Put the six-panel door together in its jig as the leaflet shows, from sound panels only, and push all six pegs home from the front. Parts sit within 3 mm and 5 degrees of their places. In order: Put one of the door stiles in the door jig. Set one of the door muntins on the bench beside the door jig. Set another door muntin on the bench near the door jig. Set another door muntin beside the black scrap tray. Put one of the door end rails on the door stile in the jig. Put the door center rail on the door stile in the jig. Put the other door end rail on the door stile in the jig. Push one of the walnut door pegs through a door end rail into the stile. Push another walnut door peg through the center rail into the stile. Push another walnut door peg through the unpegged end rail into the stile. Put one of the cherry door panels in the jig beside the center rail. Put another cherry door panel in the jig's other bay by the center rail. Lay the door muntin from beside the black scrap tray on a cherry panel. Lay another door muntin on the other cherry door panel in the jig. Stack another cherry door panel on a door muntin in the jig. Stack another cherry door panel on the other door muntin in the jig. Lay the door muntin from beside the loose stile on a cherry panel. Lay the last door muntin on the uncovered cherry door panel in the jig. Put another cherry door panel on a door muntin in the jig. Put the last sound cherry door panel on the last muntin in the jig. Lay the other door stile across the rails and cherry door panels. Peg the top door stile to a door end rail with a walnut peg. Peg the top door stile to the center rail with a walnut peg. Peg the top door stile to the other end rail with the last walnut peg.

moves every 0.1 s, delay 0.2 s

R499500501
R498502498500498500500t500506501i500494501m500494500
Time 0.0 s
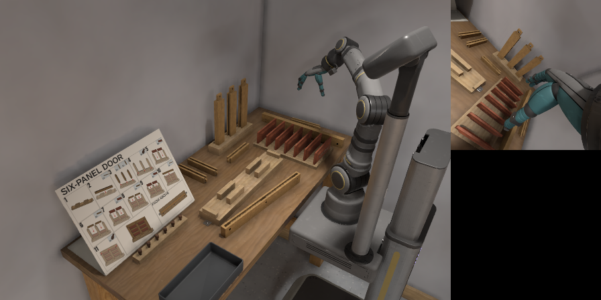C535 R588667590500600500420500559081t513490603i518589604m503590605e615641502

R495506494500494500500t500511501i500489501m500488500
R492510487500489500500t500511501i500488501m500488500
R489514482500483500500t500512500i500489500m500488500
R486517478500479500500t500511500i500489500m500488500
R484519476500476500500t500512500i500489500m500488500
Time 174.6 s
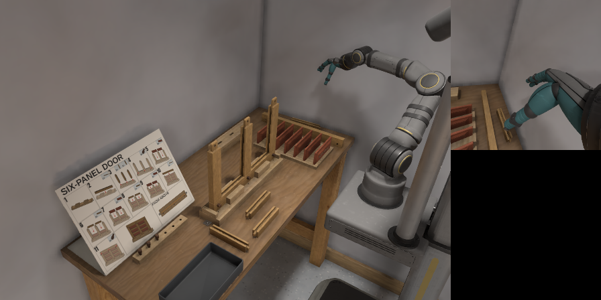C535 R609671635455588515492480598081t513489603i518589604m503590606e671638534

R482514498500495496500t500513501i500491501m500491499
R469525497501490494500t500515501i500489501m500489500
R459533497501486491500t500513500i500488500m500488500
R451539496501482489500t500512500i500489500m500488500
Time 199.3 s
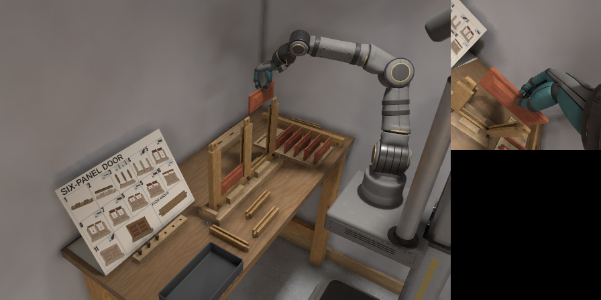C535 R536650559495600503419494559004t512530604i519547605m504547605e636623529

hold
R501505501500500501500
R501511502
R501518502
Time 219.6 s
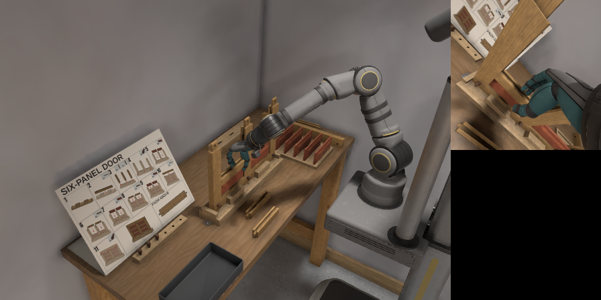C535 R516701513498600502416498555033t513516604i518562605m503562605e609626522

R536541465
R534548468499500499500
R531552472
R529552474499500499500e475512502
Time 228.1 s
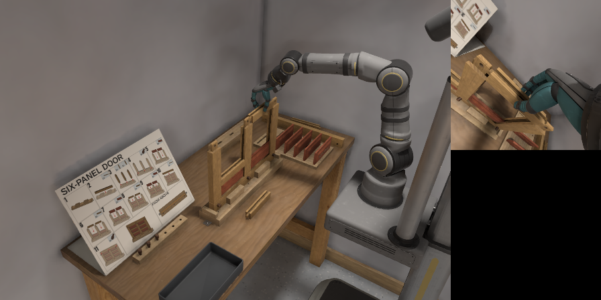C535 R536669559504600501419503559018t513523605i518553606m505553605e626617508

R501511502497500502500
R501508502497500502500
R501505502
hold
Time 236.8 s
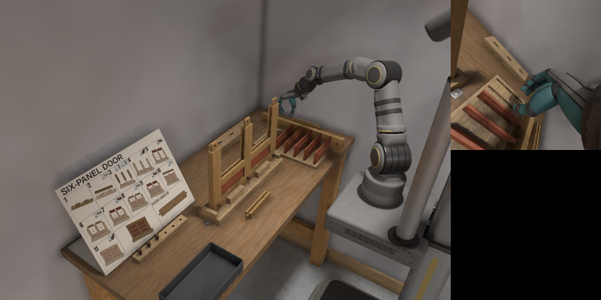C535 R570705612501600500419500559030t513518604i518561606m504561605e630627536

R501538506
R500524503
R500512501
hold
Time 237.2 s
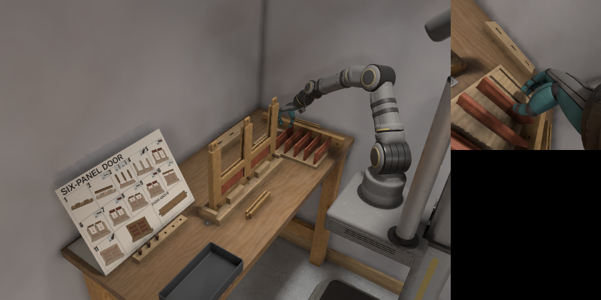C535 R571720616500600500419500559030t513518604i518561606m504561605e630635545

hold
hold
hold
R500500500
R500500499
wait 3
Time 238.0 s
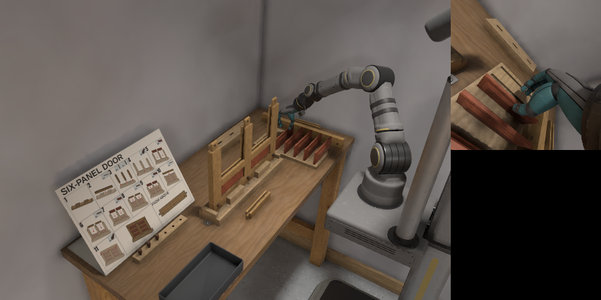C535 R571722616500600500419500559030t513518604i518561606m504561605e630636546

R500508500t500503500i500496500m499497500
R500515500t500504499i500496499m500499499
R500520500t501513498i499490498m500496499
R500520500t500501500i500498500m500499500
R500514500t500507499i500494499m500497500
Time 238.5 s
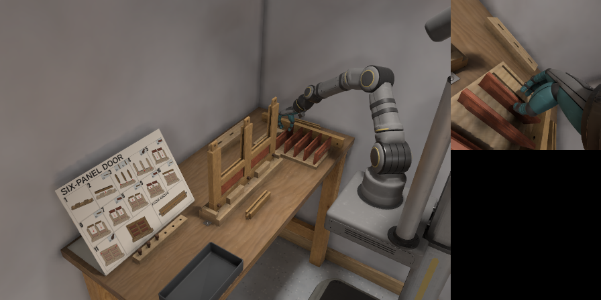C535 R571724616500600500419500559026t513520604i518558606m503559605e630637547

R500508500t499496501i500503501m500499501
hold
hold
hold
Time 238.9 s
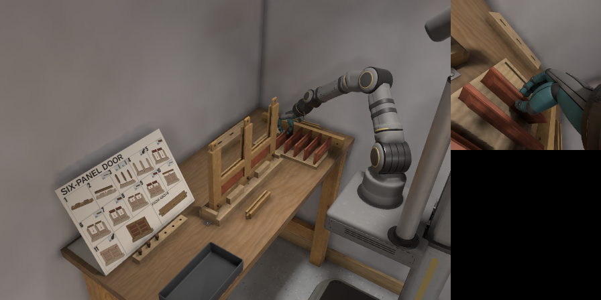C535 R571729616500600500419500559016t513526604i518553605m504557605e630639549

hold
Rt501508500i500493500m500492500
hold
Rt501508500i500493500m500491500
Ri500495499
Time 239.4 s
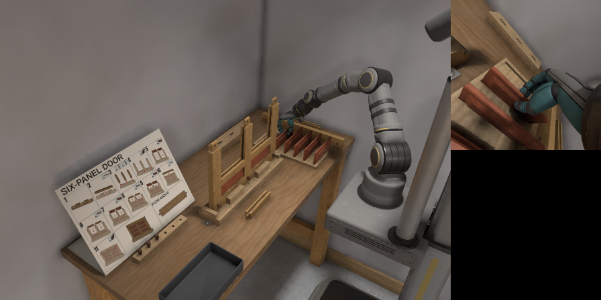C535 R571729616500600500419500559016t513525604i518554606m504553606e630639549

hold
Rt500502500i500498500m500497499
Rt499503500i500498500m500496498
Rt499505499i500497500m499496497
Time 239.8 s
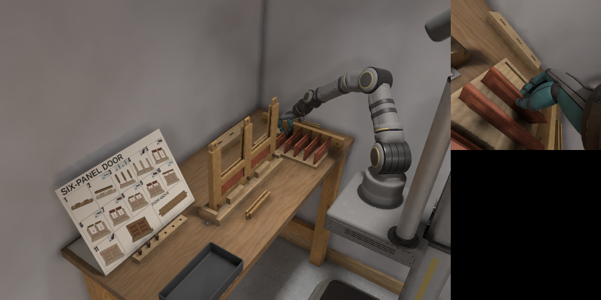C535 R571729616500600500419500559006t513529605i518548605m504548606e630639549

Rt499506499i500496500m499496497
Rt499507498m500496497
Rt500508497i501496499
hold
hold
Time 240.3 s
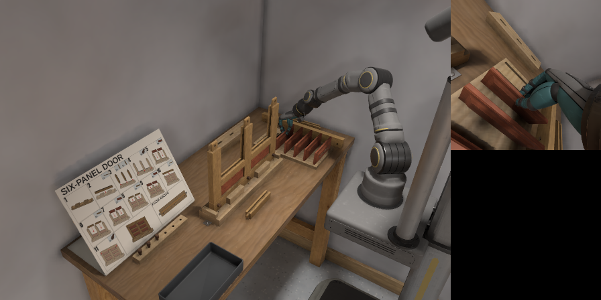C535 R571729616500600500419500559004t513530605i518546606m502546604e630639549

hold
R500492500
R500484500
R500474500
R500469500
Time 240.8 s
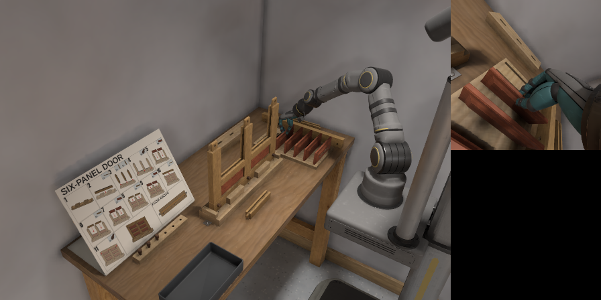C535 R571729616500600500419500559004t513530605i519546606m503546604e630639549

R499470500
R499475500
R499484500
R500491500
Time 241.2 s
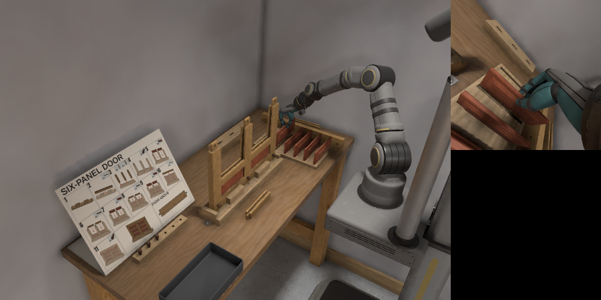C535 R571720616500600500419500559004t513530605i519546606m503546604e630635545

hold
hold
hold
hold
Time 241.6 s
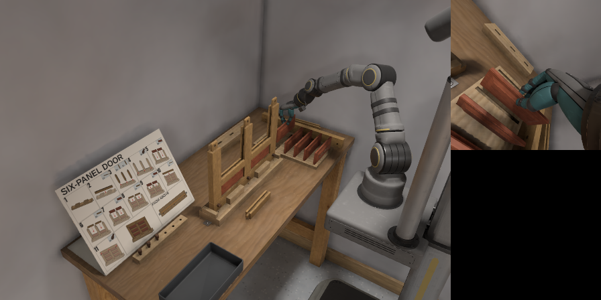C535 R571717616500600500419500559004t513530605i519546606m503546604e630634544

R493491498
R485482495
R474469490
R467459485
R462450479
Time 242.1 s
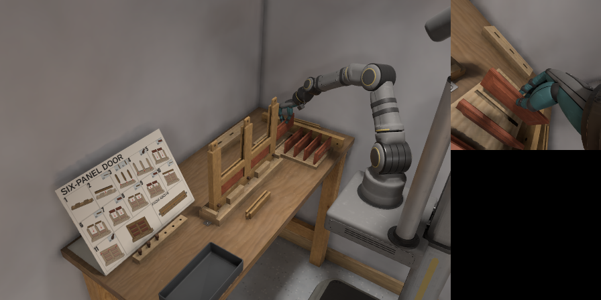C535 R568714615500600500419500559004t513530605i519546606m503546604e629633543

R460445475
R460442471
R461441468499500501500
R463441464
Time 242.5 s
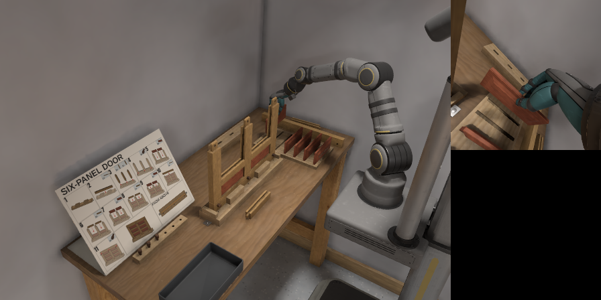C535 R557699609500600500419500559004t513530605i519546606m503546604e624629536

R465442462
R467444459
R468445456
R469447453500500501500
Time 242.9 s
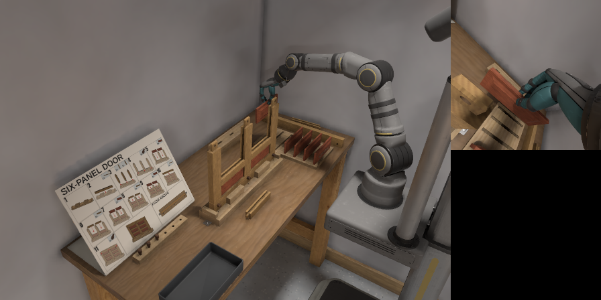C535 R545681598499600500419500559004t513530605i519546606m503546604e621625529

R470449450
R472451447499500501500
R473454445
R474458442499499501500
